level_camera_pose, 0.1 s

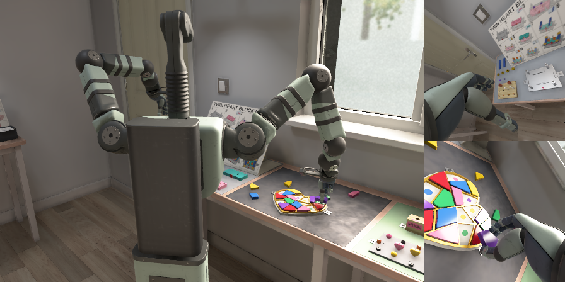R 404 601 1138, -4 100 -7, 39 8 92, 28, tips 13 17 104, 20 56 105, 6 58 106, -8 35 49. L -232 354 1493, 0 100 0, -16 0 -99, 81, tips 13 10 103, 18 -89 104, 3 -89 105, -11 -90 102. Base. Camera 661, -1 31 95, 100 2 0
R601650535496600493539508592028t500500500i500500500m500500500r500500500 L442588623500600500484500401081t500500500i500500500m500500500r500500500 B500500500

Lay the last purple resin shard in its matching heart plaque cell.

R598650539493600494568510573013t501508499i499498500m500495499
